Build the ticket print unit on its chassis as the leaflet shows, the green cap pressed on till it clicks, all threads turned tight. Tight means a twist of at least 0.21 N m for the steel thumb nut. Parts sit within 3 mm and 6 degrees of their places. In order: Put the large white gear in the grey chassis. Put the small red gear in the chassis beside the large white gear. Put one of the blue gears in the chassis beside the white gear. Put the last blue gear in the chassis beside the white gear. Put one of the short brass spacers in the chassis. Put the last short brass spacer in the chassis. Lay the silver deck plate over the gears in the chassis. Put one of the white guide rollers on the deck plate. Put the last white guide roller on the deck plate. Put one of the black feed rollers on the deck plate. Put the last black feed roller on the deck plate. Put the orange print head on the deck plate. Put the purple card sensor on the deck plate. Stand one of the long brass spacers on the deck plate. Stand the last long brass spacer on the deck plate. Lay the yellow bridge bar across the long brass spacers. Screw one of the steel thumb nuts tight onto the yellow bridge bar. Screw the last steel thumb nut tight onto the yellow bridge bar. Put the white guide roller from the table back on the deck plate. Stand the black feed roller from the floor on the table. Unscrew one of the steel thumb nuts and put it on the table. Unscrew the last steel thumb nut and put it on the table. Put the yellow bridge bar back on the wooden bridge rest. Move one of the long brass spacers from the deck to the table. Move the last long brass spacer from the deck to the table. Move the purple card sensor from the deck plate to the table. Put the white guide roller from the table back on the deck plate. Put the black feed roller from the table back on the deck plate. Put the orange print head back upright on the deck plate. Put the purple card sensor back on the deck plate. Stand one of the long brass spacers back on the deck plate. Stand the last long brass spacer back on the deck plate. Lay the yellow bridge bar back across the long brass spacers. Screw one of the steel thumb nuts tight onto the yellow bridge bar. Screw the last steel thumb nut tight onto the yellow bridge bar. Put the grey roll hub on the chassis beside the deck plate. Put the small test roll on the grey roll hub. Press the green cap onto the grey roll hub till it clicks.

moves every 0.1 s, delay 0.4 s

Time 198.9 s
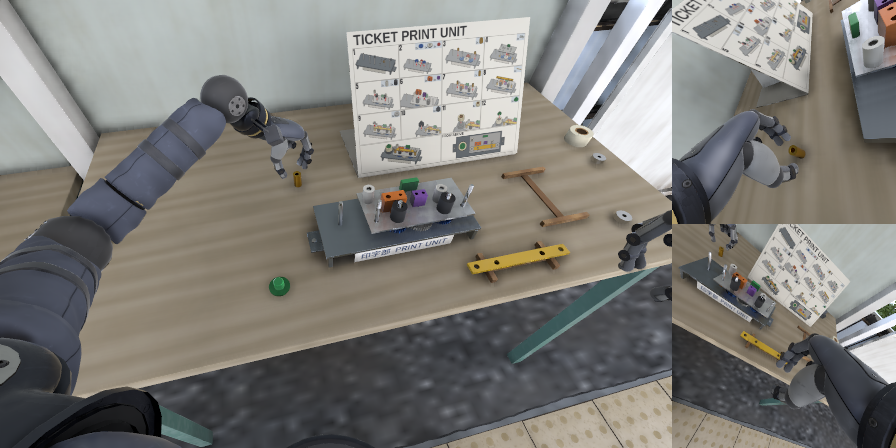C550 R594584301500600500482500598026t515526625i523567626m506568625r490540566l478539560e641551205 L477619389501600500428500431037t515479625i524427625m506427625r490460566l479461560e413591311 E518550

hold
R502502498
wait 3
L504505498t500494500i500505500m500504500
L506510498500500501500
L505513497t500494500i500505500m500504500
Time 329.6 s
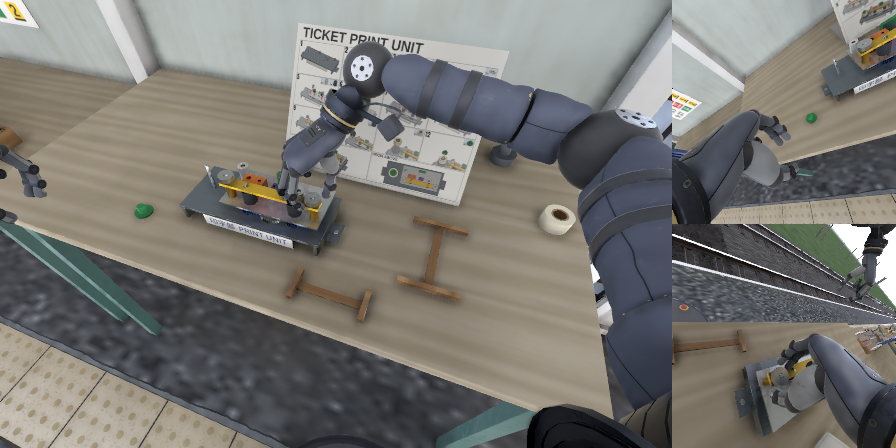C550 R488603351500600500410499456036t515521624i524572625m506572625r490540566l479539560e576559325 L380589335500600500490500401037t515479624i524427625m506427625r490459566l479461560e360560232 E486550

hold
R499501499
hold
R499501499500500499500
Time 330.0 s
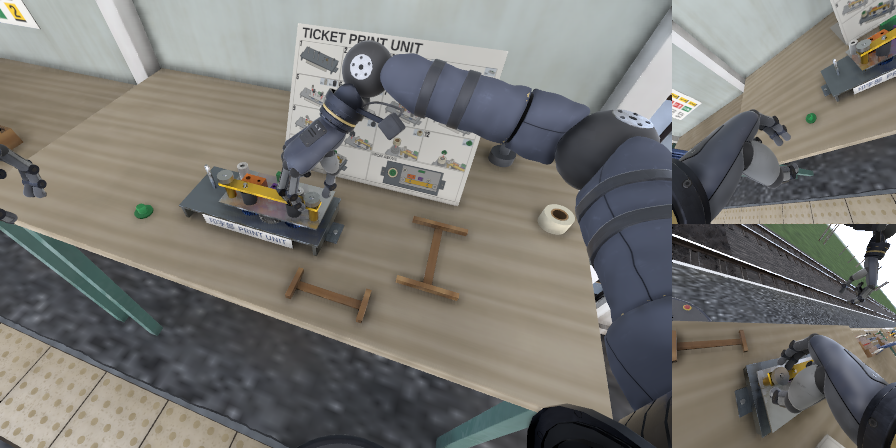C550 R488603351499600500410499456036t515521624i524572625m506572625r490540566l479539560e575560325 L380588335500600500490500401037t515479624i524427625m506427625r490459566l479461560e360560232 E486550

hold
hold
hold
R500500497
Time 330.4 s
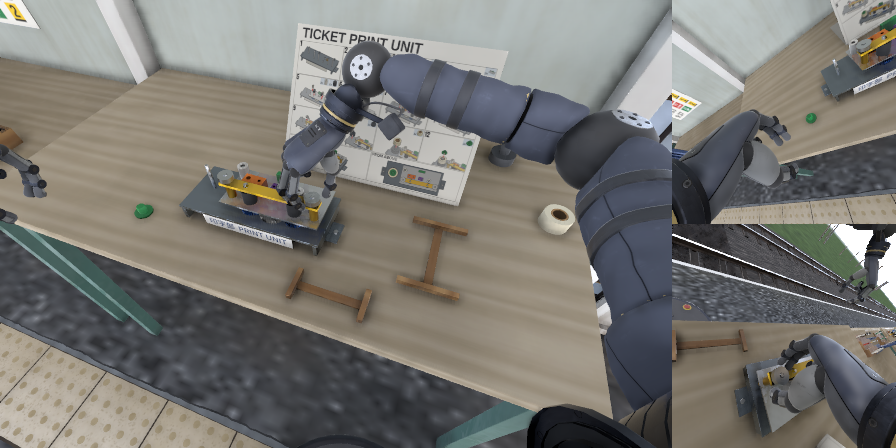C550 R488603352500600500410499456036t515521624i524572625m506572625r490540566l479539560e575560325 L380588335500600500490500401037t515479624i524427625m506427625r490459566l479461560e360560232 E486550

hold
hold
R499501498
hold
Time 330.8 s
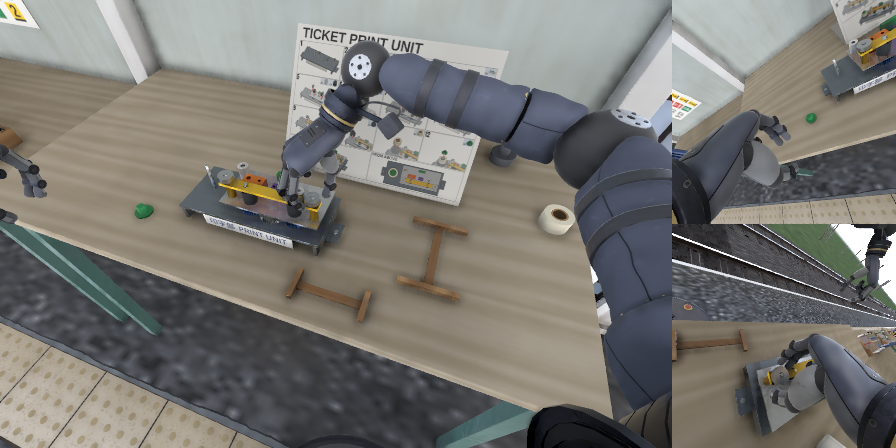C550 R488603352500600500410500456036t515521624i524572625m506572625r490540566l479539560e575560326 L380588335500600500490500401037t515479624i524427625m506427625r490459566l479461560e360560232 E486550

hold
hold
hold
R499500498
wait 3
Rt500507500i500493500m500492500
Rt500502500i500500501m500499499
Rt501512498i499495499m500494498r500500498l500500498
Rt500503500i500495500m500495500r500500501l501500500
Rt500499501i500495500m500497501r500500501
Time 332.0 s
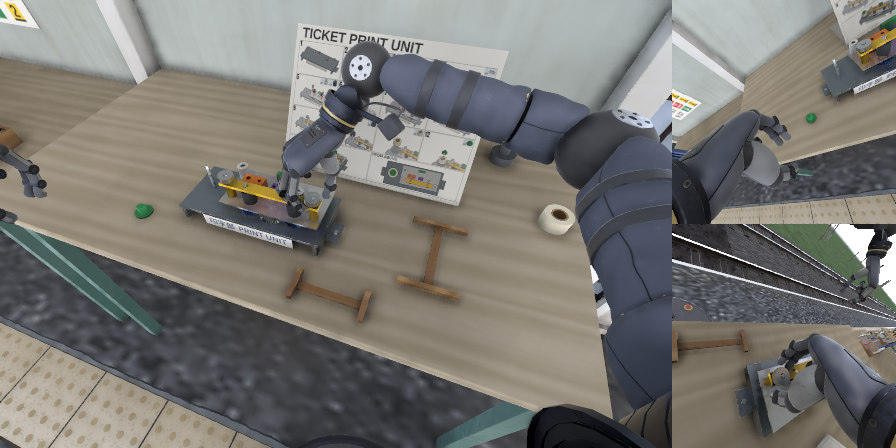C550 R488603351500600500410500456036t515521624i524572625m506572625r490540566l479539560e575560325 L380588335500600500490500401037t515479624i524427625m506427625r490459566l479461560e360560232 E486550

R499500498t500502500i501500500m501500500r500500501l500500501
Rt502516496i499496498m500495497r500500498l500501498
Rt503528490i498490496m500489495r500500497l500500497
Rt503530488i498487496m499487494r500500497l501500497
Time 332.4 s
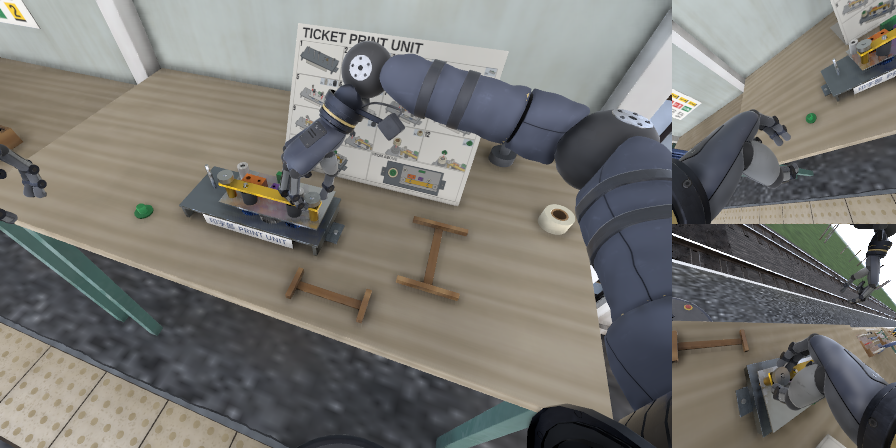C550 R488603351500600500410500456025t515526624i524566625m506567625r490540566l479539559e575560325 L380588335500600500490500401037t515479624i524427625m506427625r490459566l479461560e360560232 E486550

Rt504529489i498486496m499485494r500500497l501500497
Rr500500497
Ri498486496r500500497l500500498
Rr500500497l500500498
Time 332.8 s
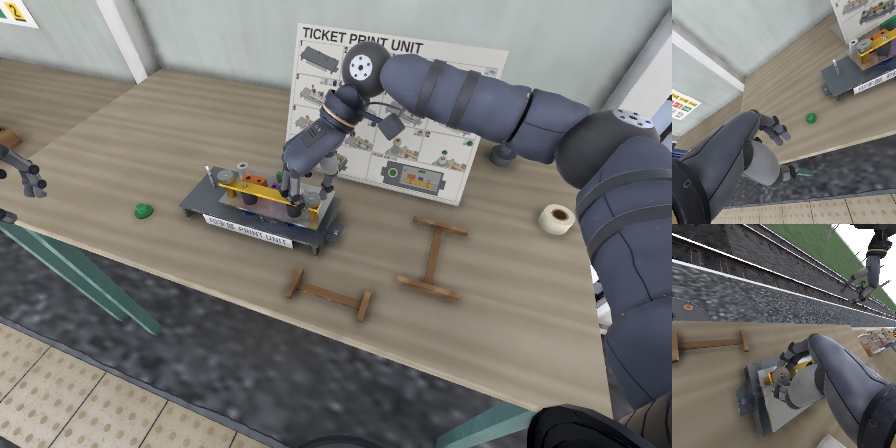C550 R489603351500600500410500456022t515529623i523566625m506566624r490540564l479539557e575560325 L380588335500600500490500401037t515479624i524427625m506427625r490459566l479461560e360560232 E486550

hold
Rt504530488r500501497l500501498
hold
hold
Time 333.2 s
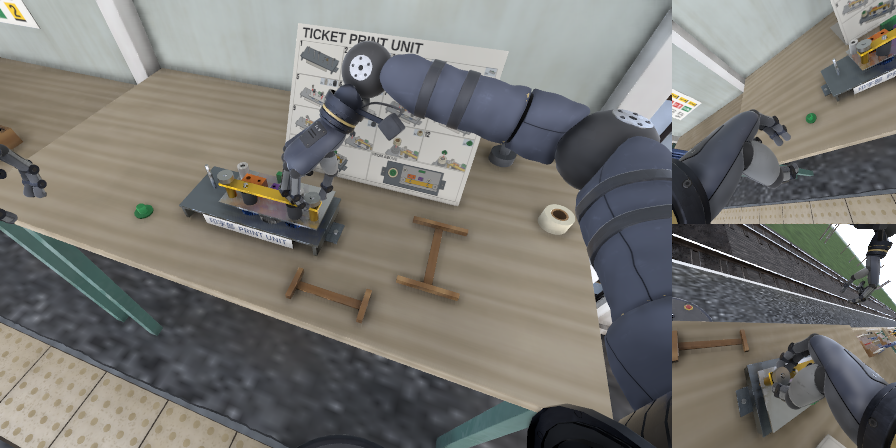C550 R489603351500600500410500456021t515529624i523565625m506566624r490540560l479539554e575560325 L380588335500600500490500401037t515479624i524427625m506427625r490459566l479461560e360560232 E486550

R500500498501509500500r499501499l500501499
R500500499501518500500
R500500499500521500500
R500500499500522500500t506529488r500502499l500501499
R500500499500522500500
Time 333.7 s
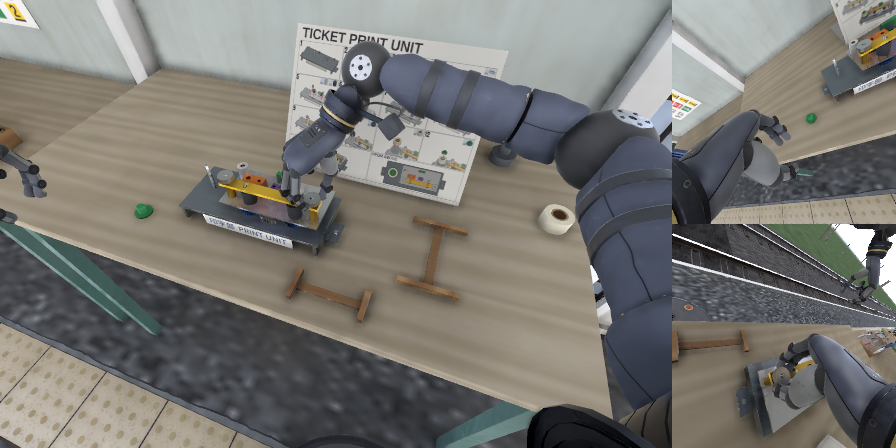C550 R489603351500600500410500456021t515529624i523565625m506566624r490541557l479540552e575560325 L380588335500600500490500401037t515479624i524427625m506427625r490459566l479461560e360560232 E486550

R500500499500520500500
R500500499500513500500
Rt505527489m500483493
hold
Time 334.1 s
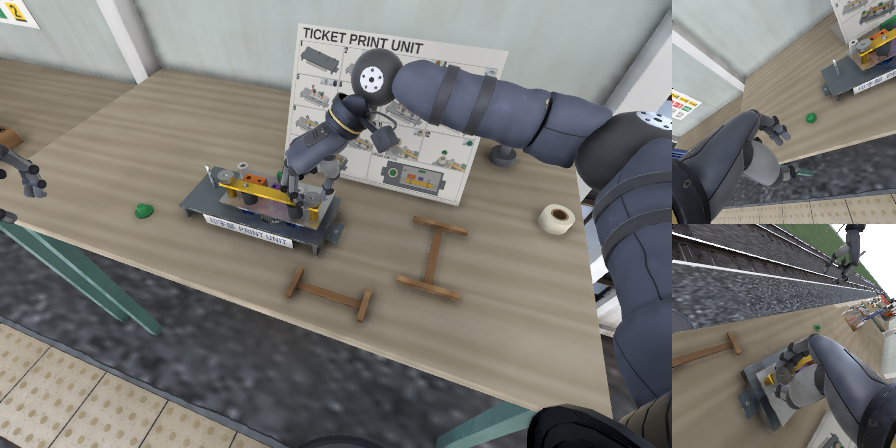C550 R489603351500600500402500482021t513529623i524565625m506567625r490542556l478542551e581559323 L380588335500600500490500401037t515479624i524427625m506427625r490459566l479461560e360560232 E486550

hold
R500500501501511499500e509496496
R500500500501522499500
R500500500501526500500
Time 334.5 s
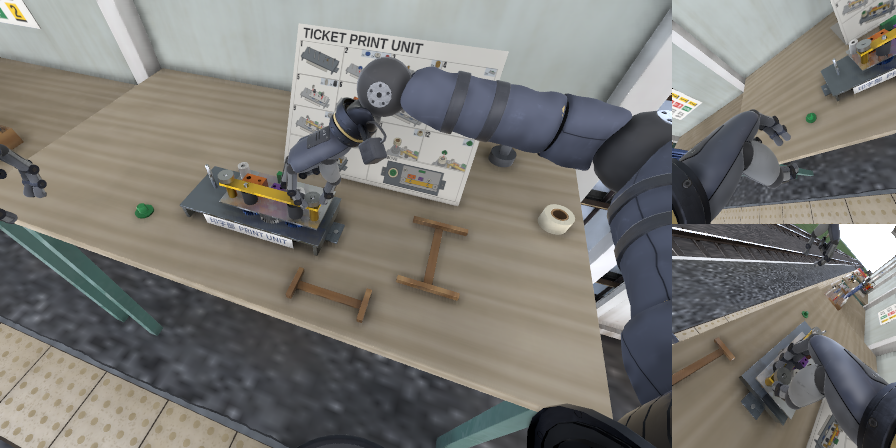C550 R489603351500600499400500501020t515531623i524564625m506568625r490543556l478542551e584558322 L380588335500600500490500401037t515479624i524427625m506427625r490459566l479461560e360560232 E486550

R500500501500525500500
R501500502500516500500
Ri498489496m498481492
R501500502501502499500
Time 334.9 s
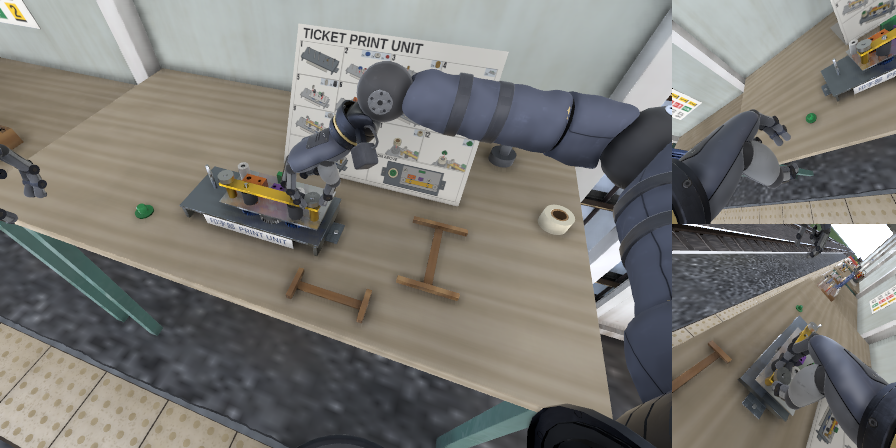C550 R489603350500600500401500516020t516531623i524564625m507568625r490543556l478542551e586556322 L380588335500600500490500401037t515479624i524427625m506427625r490459566l479461560e360560232 E486550

hold
hold
R501501501500512499500
R501501501500523499500e504496498
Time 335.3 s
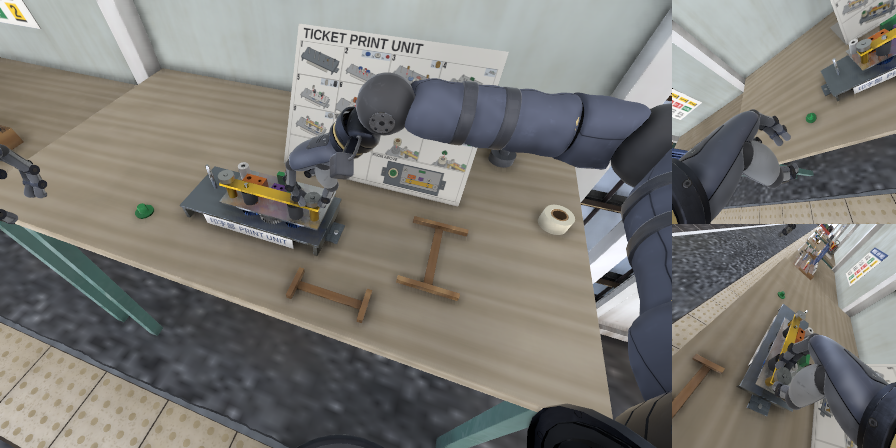C550 R489603350499600499407499537020t514530623i524563625m507568625r490543556l478542551e587555321 L380589335500600500490500401037t515479624i524427625m506427625r490459566l479461560e360560232 E486550

R501500501500527499500
R502500502501526499500t504525490m499480491
R503501503501517499500
Rt496518493i498492498m498476489
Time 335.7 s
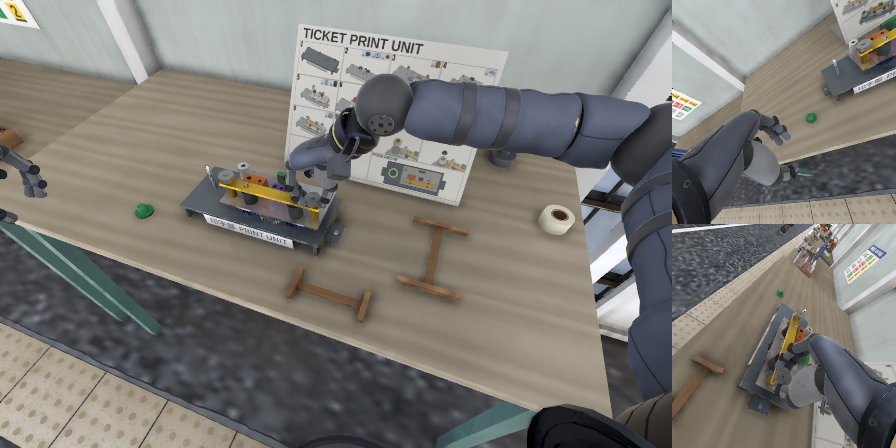C550 R489603350500600500410500543020t514531623i524563625m507568625r490543556l478542551e587555321 L380589335500600500490500401037t515479624i524427625m506427625r490459566l479461560e360560232 E486550

R507501504i499493498m498483494
R509501504500502499500t494509497m498484495
Rt494505499i500495499m499486496
Rt493499501i500498500m499489496 L504500501
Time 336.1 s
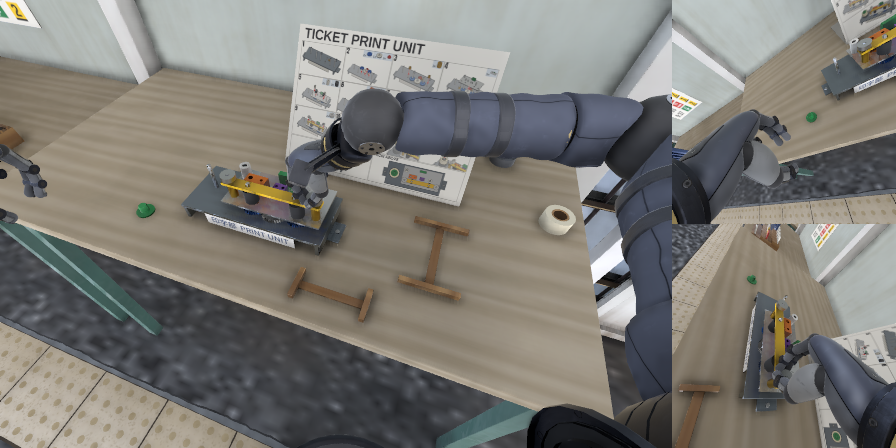C550 R488603350499600500427499569001t524546619i523557623m508567625r490543556l478542551e585553323 L380589336500600500490500401037t515479624i524427625m506427625r490459566l479461560e361560233 E486550

Rt492495502i499500500m499491496 L504500501
R508503504t492492503i500501500m499492497 L503500501
Rt492490503i500502500m499493497
Rt492488504i501502501m500494498r500500501l501499501
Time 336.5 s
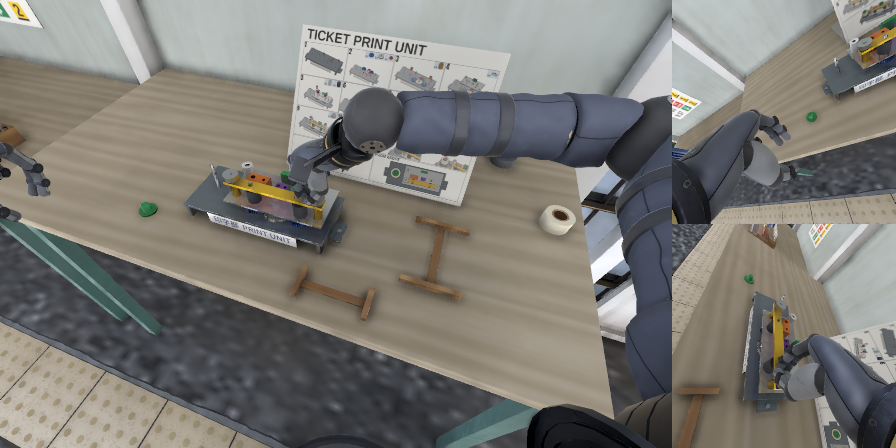C550 R489602351499600500428500570000t524547619i523557623m507566626r490543556l478542551e587554324 L381589337500600500490500401037t515479624i524427625m506427625r490459566l479461560e363561235 E486550

R509504503t491488504i500502501m500495498r500499502l501499502
Rr500499503l501499503
Rt491490503i500501500r500499503
Rr500499503l500499502
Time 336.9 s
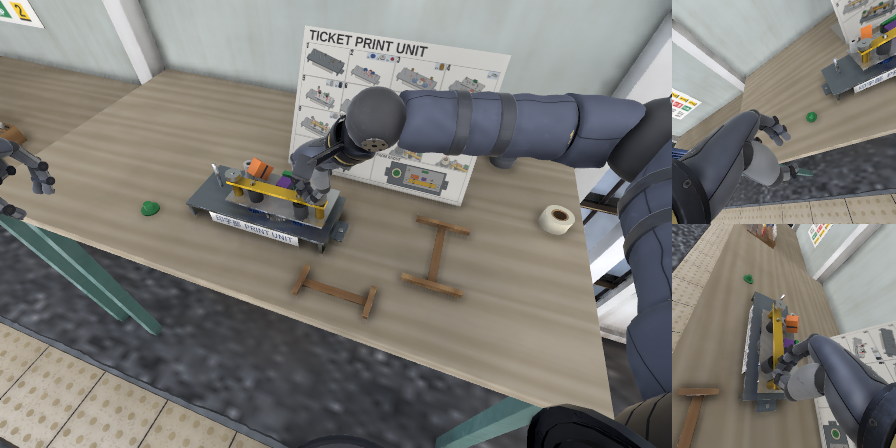C550 R490602353499600500429499570002t524546620i523559624m506567626r490543556l478542551e589554326 L383589338500600500490500401037t515479624i524427625m506427625r490459566l479461560e365561239 E486550

Rl500499502
Rt491492503i500499500m499493498
Rt492494502r500500499l500500499
Rt492495502i500498500r500501498
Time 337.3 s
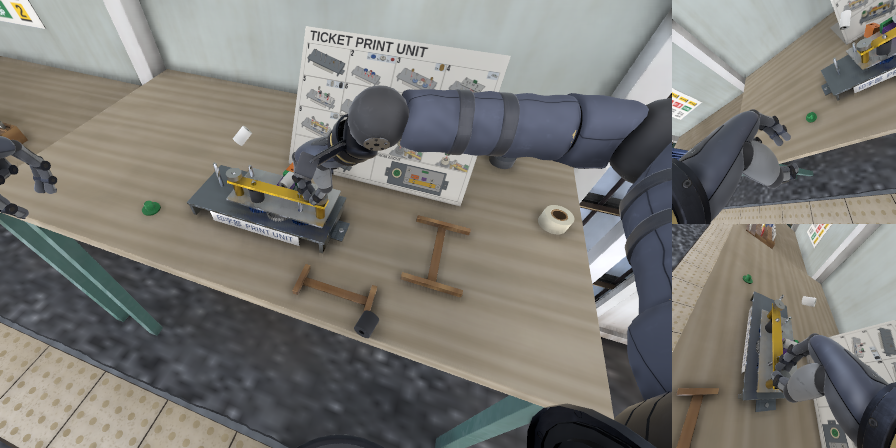C550 R491602354499600500429499570007t524543621i523561625m507567626r490542559l479541553e590554326 L383589339500600500490500401037t515479624i524427625m506427625r490459566l479461560e365561240 E486550

Rt492494502i500500499r500500498
R507505504t491488503i500504500m500498498r500499502l501500502
Rt491481504i500510501m500503499r500498504l500500503
Rt491479503i500511501m500505499r500498504l500499503
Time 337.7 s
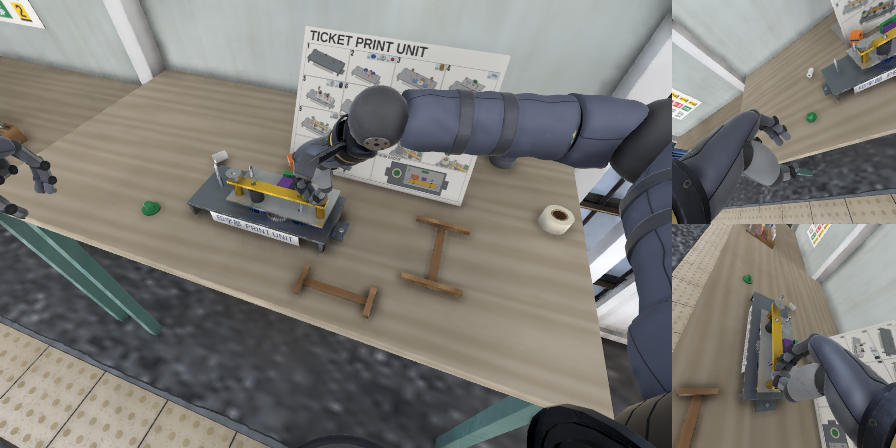C550 R491602354499600500429499570007t524542621i523561625m507567627r490541561l478540555e590554326 L383589339500600500490500401037t515479624i524427625m506427625r490459566l479461560e365561240 E486550

R506506503t489478503m500505499r500499503l500500502
Rr500500502l500500502
R499502499500492500500t499497500m500501500l501500502 L499501499
R496499495500476499500t501501500r500501501e507494497
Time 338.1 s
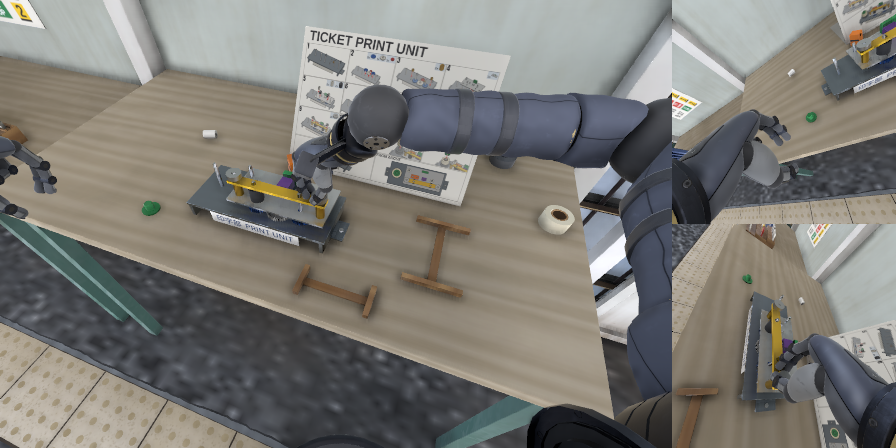C550 R491602354499600500429499570011t524540621i523565625m507568626r490540561l478540556e590554326 L383589339500600500490500401037t515479624i524427625m506427625r490459566l479461560e365561240 E486550

R494499492501463498500t501502500r500501501e507494497 L491501491
R492499491501458499500l500500501
R494499495500458500500r500500501
R499500500500469501500 L501501500
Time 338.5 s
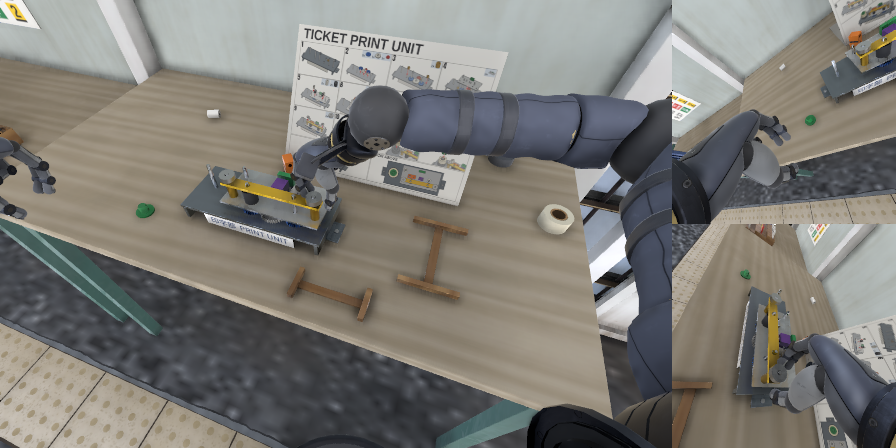C550 R490603353499600499426500568038t514519624i524572625m507573625r490540565l478540558e586554322 L381589337499600499490499401037t515479624i524427625m506427625r490459566l479461560e360561235 E486550

R502501501500486501500
hold
hold
hold
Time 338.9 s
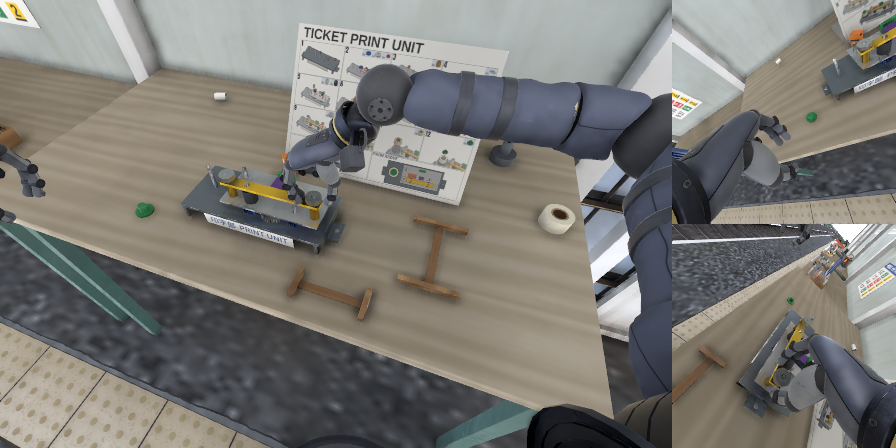C550 R489602351501600500402501517037t515521624i523572625m507573625r490540566l479539560e586553323 L380588335500600500490500401037t515479624i524427625m506427625r490459566l479461560e361560233 E486550

hold
R498501498
hold
hold
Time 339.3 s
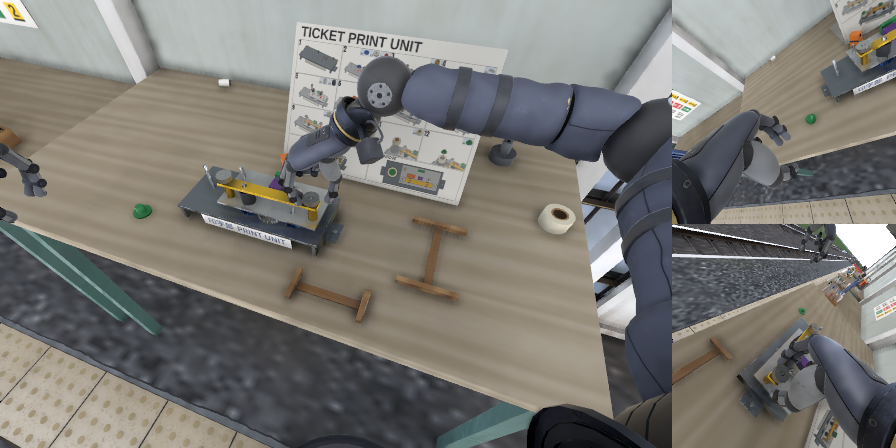C550 R489603351499600499400499505037t515521624i523572625m507573625r490540566l479539560e584554322 L380588335499600500490500401037t515479624i524427625m506427625r490459566l479461560e359560232 E486550

R498501498
hold
L498502498
hold
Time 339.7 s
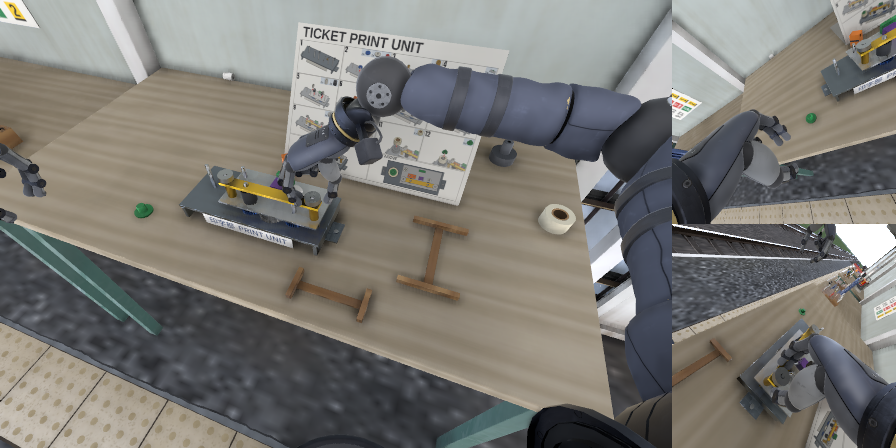C550 R488602351500600500400500505037t515521624i523572625m507573625r490540566l479539560e584554322 L380588335500600500490500401037t515479624i524427625m506427625r490459566l479461560e360560232 E486550

hold
R499500498
hold
hold
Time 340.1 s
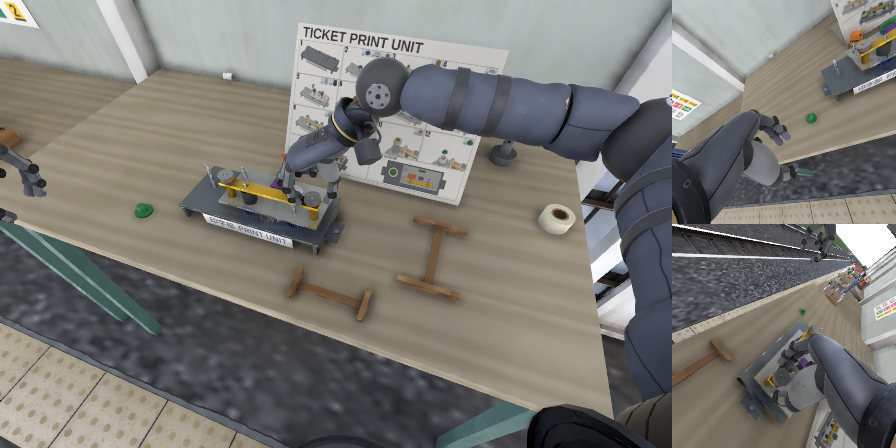C550 R488603351500600500400500505037t515521624i523572625m507573625r490540566l479539560e584554322 L380588335500600500490500401037t515479624i524427625m506427625r490459566l479461560e360560232 E486550

hold
hold
hold
hold
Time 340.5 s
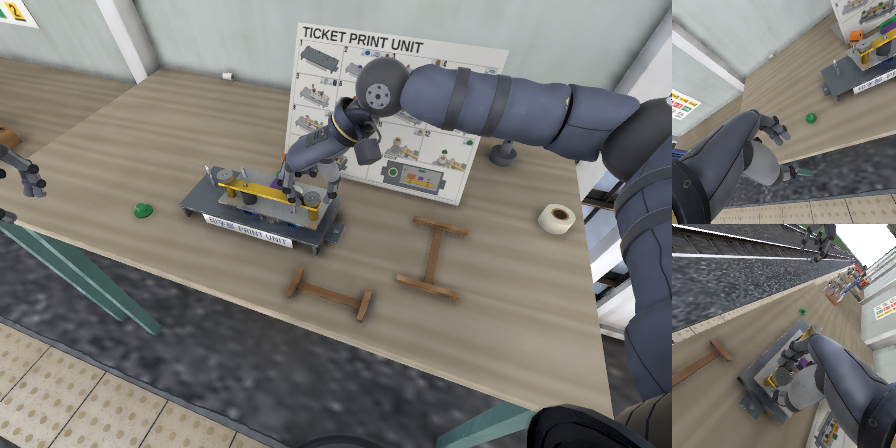C550 R488603351500600500400500505037t515521624i523572625m507573625r490540566l479539560e584554322 L380588335500600500490500401037t515479624i524427625m506427625r490459566l479461560e360560232 E486550

hold
hold
hold
hold
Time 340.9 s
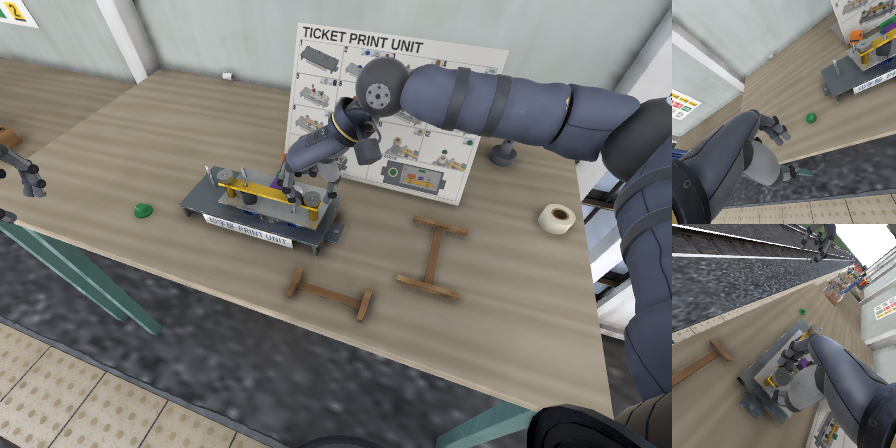C550 R488603351500600500400500505037t515521624i523572625m507573625r490540566l479539560e584554322 L380588335500600500490500401037t515479624i524427625m506427625r490459566l479461560e360560232 E486550

R500500499
hold
hold
R499501498
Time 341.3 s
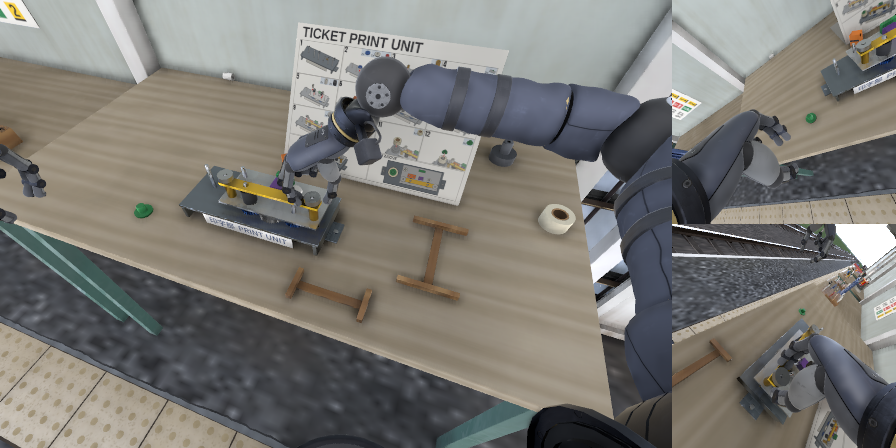C550 R488603351500600500400500505037t515521624i523572625m507573625r490540566l479539560e584554322 L380588335500600500490500401037t515479624i524427625m506427625r490459566l479461560e360560232 E486550

hold
hold
hold
hold
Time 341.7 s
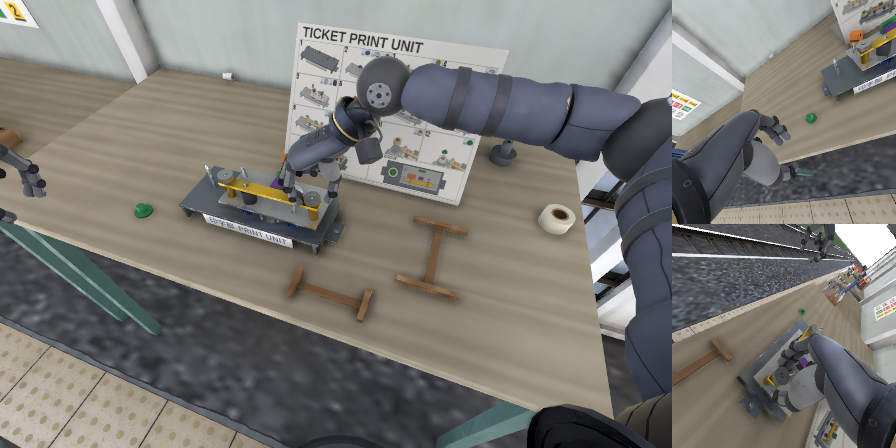C550 R489602351500600500400500505037t515521624i523572625m507573625r490540566l479539560e584554322 L380588335500600500490500401037t515479624i524427625m506427625r490459566l479461560e360560232 E486550

R500500499
hold
hold
R499501498
hold
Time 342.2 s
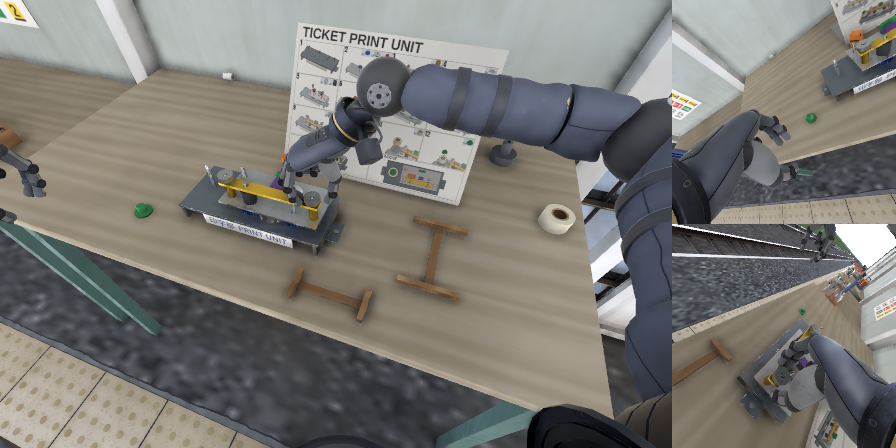C550 R489603351500600500400500505037t515521624i523572625m507573625r490540566l479539560e584554322 L380588335500600500490500401037t515479624i524427625m506427625r490459566l479461560e360560232 E486550

Rt500508500i500492500m500492500
Rt500504500i500498500m500498500
Rt501514497i500493498m499494498r500500498l500500498
Rt502522493i499489497m499490496r500500497
Rt503528489i498485495m499486494r500500497l501500497
Ri498486496m500487495r500500497
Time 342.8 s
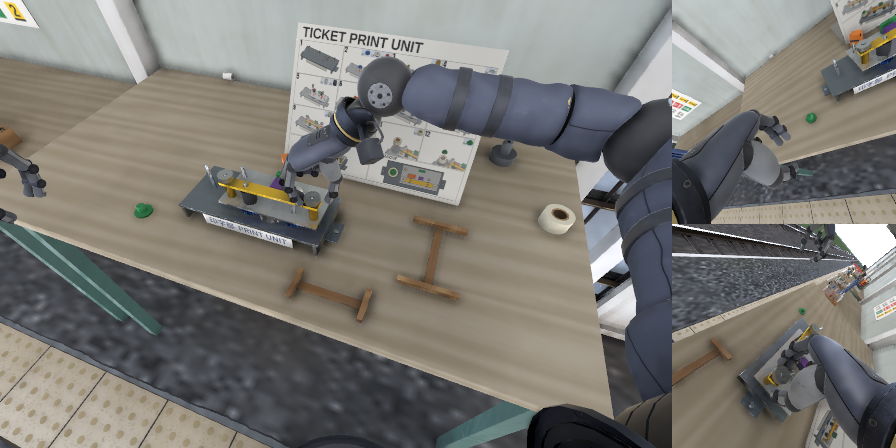C550 R489603351500600500400500505033t515523624i523571626m507571625r490540566l479539560e585554322 L380588335500600500490500401037t515479624i524427625m506427625r490459566l479461560e360560232 E486550

Rt503526490i498484496m500486495r500500497l501501498
Rr500500497l500500498
Rr500500497l500500498
Rr500500497l500500498
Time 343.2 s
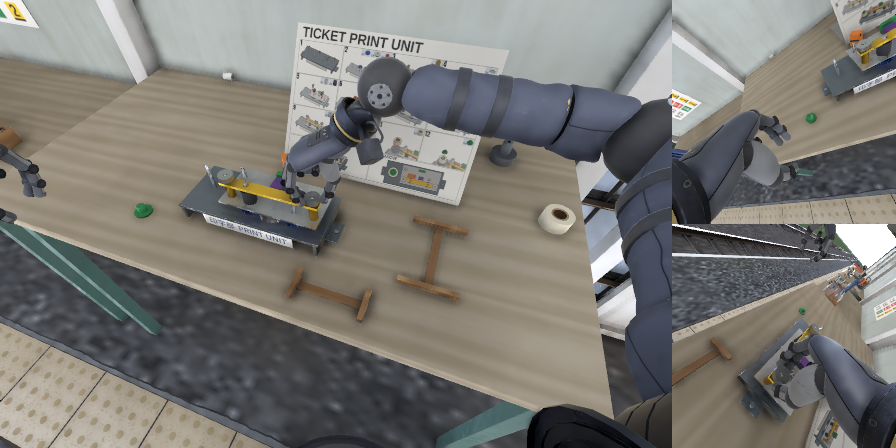C550 R489603351500600500400500505021t515531623i524567625m506567624r490540563l479539558e585554322 L380588335500600500490500401037t515479624i524427625m506427625r490459566l479461560e360560232 E486550

R499500498
R499500498500505499500t502527489r500501498l500501498
R500500498500514499500
R500500497500521500500
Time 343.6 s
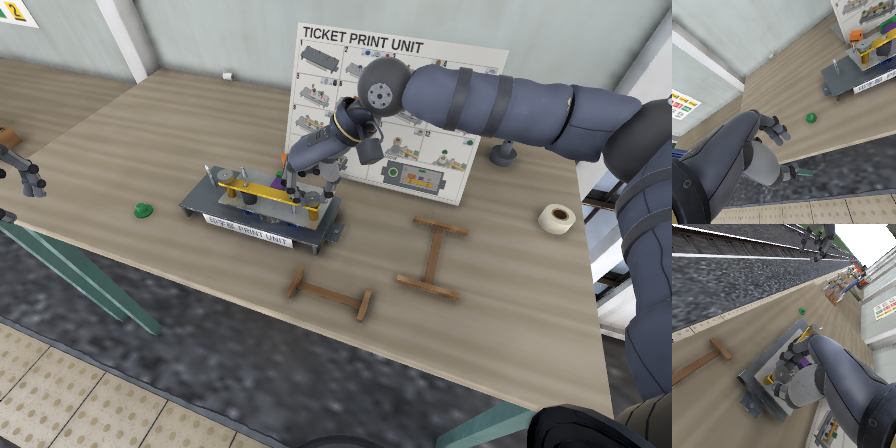C550 R489603351500600500400500505021t516530623i524566625m506567624r491540560l479540555e585554322 L380588335500600500490500401037t515479624i524427625m506427625r490459566l479461560e360560232 E486550

R500500498501524500500i497485495r499501499l500501499
R500500498501525500500t506527489i497486495e509493496
R500500499500525500500
R500500499500525500500t510526490m499485494r500502499l500500499
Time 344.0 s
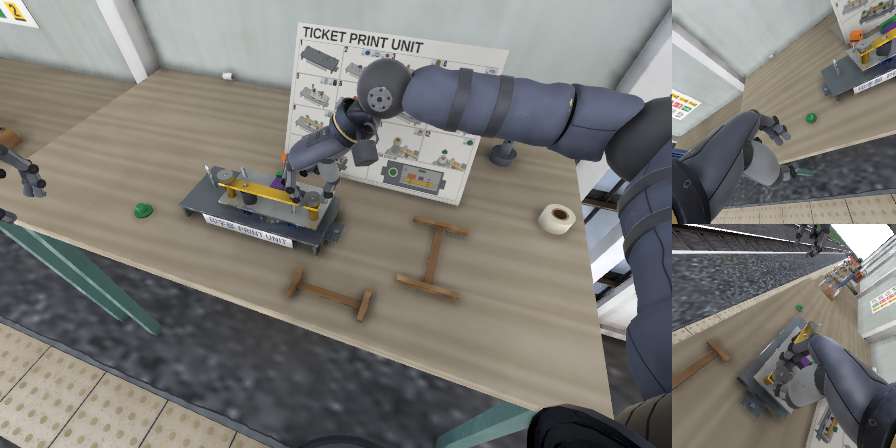C550 R489603351500600499401500514021t514531623i524566625m506567625r491541557l479541552e585553322 L380588335500600500490500401037t515479624i524427625m506427625r490459566l479461560e360560232 E486550

R501500499500525499500
R501500499500520499500
Rt512526490
R501500500
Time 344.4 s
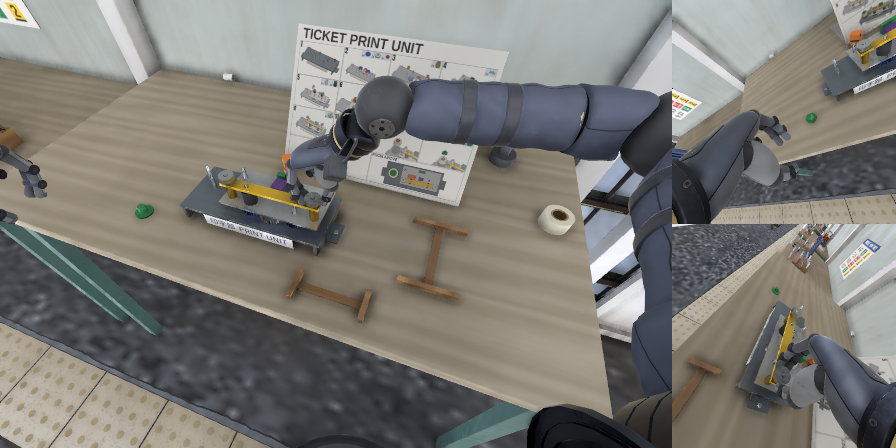C550 R489603351499600500412500548020t510531623i524565625m506568625r490541557l478542552e587551321 L380589335500600500490500401037t515479624i524427625m506427625r490459566l479461560e360560232 E486550

hold
Rt513527489i497486495
R501500499500507499500
R501500499500517499500
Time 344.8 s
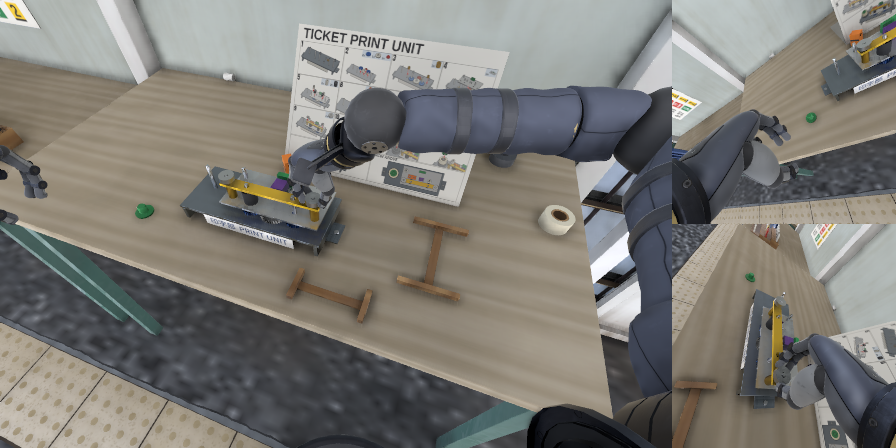C550 R489603350499600500427500568020t510531623i525565625m506568625r490543556l478542551e585551322 L380589335500600500490500401037t515479624i524427625m506427625r490459566l479461560e360560232 E486550

R501500499500525499500
R500500499500527500500e492498503
R501500499500522500500
R503500500500512499500t505525490m499483493
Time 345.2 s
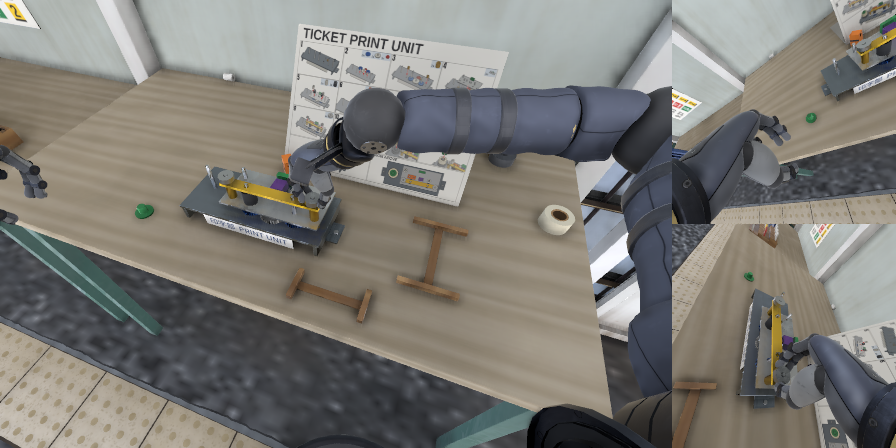C550 R489603351499600500428500569021t511531623i525565625m506568625r490543556l478542551e584551322 L380589335500600500490500401037t515479624i524427625m506427625r490459566l479461560e360560232 E486550

Rt498520492i497487495m499482492
Rt496518492m500481492
Rt492514494i498491497m501485495
Rt493511495i499493497m500487495r500500501l500500501 L502500499
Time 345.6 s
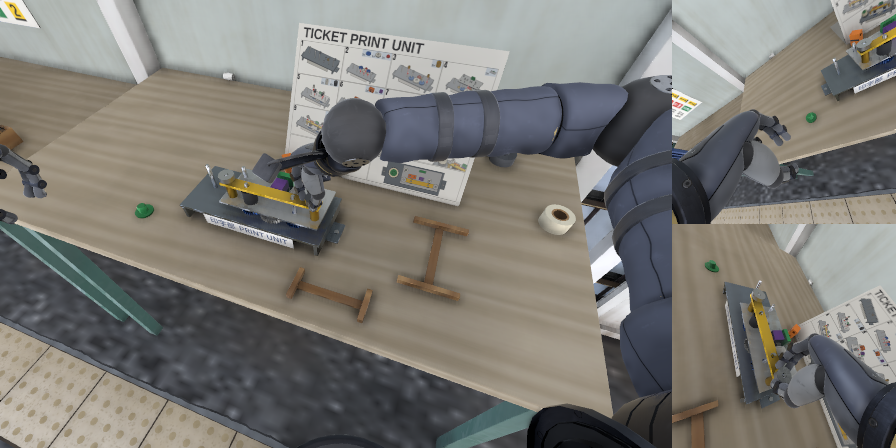C550 R488603350499600500455500590016t523535622i524563624m506569625r490543556l478542551e579549325 L380589335500600500490500401037t515479624i524427625m506427625r490459566l479461560e361560232 E486550

R506500501t491499500i499500500m500494498r500499502l501499503 L502500499
R506501501t491484504i500508501m500502500r500498505l501498507
Rt490480504i500511501m500504500r500498508l500499505
Rt489481503i500510501m500505500l500499503 L501500498
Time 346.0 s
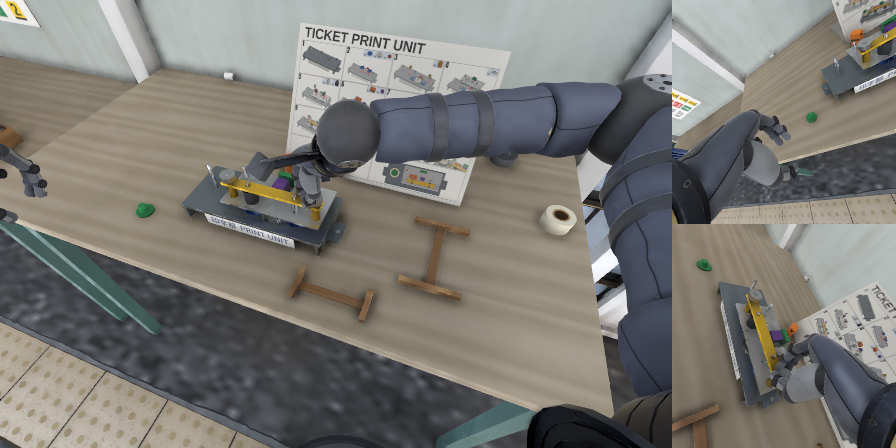C550 R488603350499600500458500591007t527542620i523561624m506568625r490543556l478542551e579549325 L380589335500600500490500401037t515479624i524427625m506427625r490459566l479461560e361560232 E486550

R501501499t491488501m500503500r500499505l500500502
Rt497497500i500501500m500501500r500500502
Rt500502500l501500502 L496502497
R497501498
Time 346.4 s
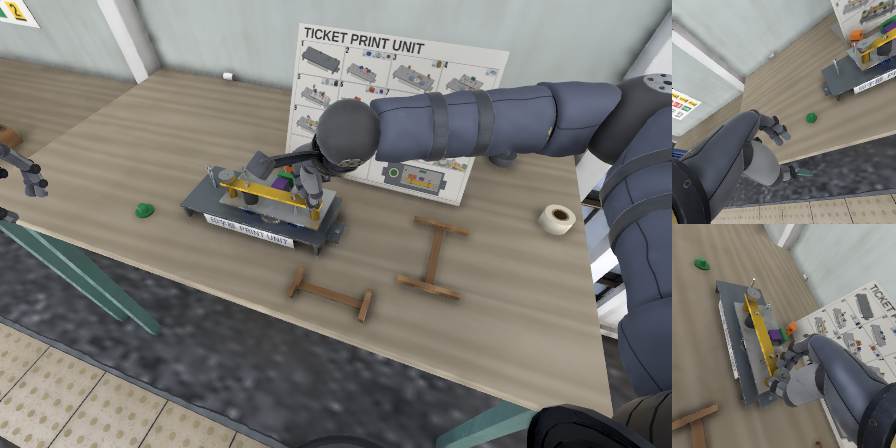C550 R488603351499600500459500591021t524532623i523566625m506570625r490541560l479540556e579549325 L380589336500600500490500401037t515479624i524427625m506427625r490459566l479461560e361560233 E486550

Ri500499500 L499501498 E507500
E528499
R500501498 E559498
E594497
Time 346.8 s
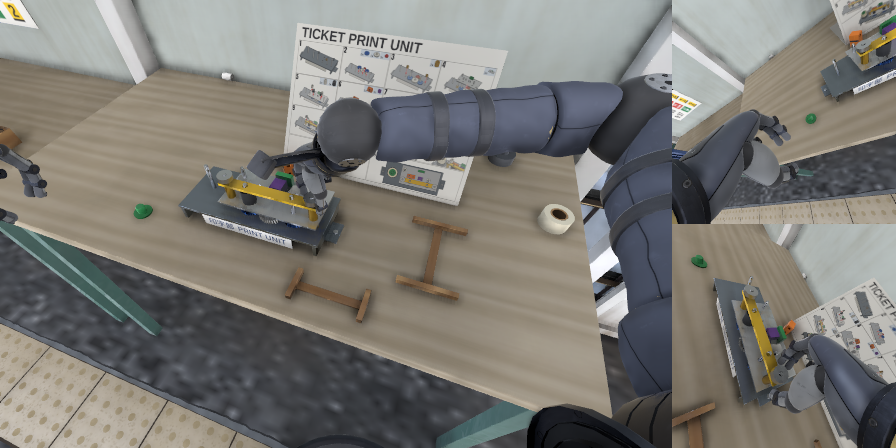C550 R489603351500600500459500591040t514519624i523573625m506573625r490540566l478540558e578549325 L380588335500600500490500401037t515479624i524427625m506427625r490459566l479461560e360560232 E486550

E622496
L499501499 E641496
E646495
E639496
